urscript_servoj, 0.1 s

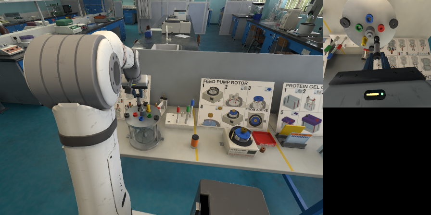R joints 79 11 101 -2 47 3, 162 -538 1057, 4 -36 -93, 99 16 -1, 21. Torso joints 412. Base. Head -80 37. Camera -62 65 1458, 14 -79 -60, -98 -17 0
servoj([1.3722, 0.1845, 1.7708, -0.0364, 0.8208, 0.0564])
rq_move(207)
set_torso([0.412])
set_base([0.000, 0.000, 0.0000])
set_head([-1.3972, 0.6485])

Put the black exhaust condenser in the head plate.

servoj([1.3724, 0.1911, 1.7931, -0.0369, 0.7908, 0.0580])
rq_move(229)
set_base([0.000, 0.000, 0.0003])
